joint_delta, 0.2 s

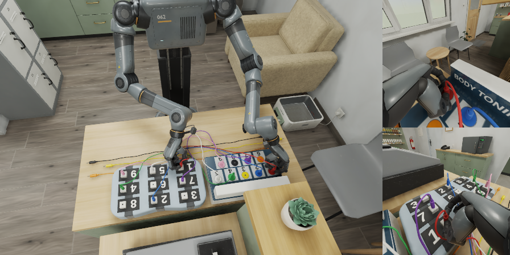R joints 30 17 -46 84 -11 -78 128, 655 -70 85, 46 33 -82, 49 -87 -8, 0, tips 15 35 107, 25 57 110, 6 45 64, -14 43 56. L joints 35 33 -32 65 10 -59 106, 742 330 78, 40 -27 -87, -45 -89 7, 1, tips 17 -34 107, 25 -57 109, 6 -45 63, -14 -43 56. Torso joints 769. Base. Camera 1006 -110 945, -53 12 -84, 18 98 3

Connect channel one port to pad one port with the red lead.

R501495495476503511505500t506523487i498477483m500500500r500499500 L504490493473500513501499t505478488i499521485m500500499r500500500 T499
